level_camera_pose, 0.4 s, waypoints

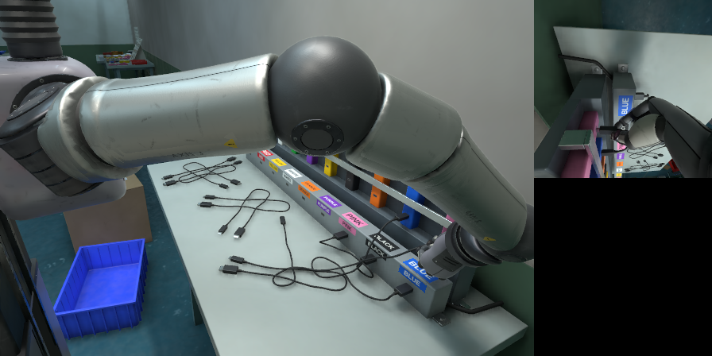R 299 348 463, 26 24 94, -43 90 -11, 0, tips 10 32 104, 13 48 106, 5 37 53, -8 36 47. Base. Camera 1269, 0 43 90, 100 -1 0
R575587366526524594457590489000t500500500i500500500m500500500r500500500 B500500500

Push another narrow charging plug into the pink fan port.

R575586366526521594455589493000t505517494i504480492r500500499
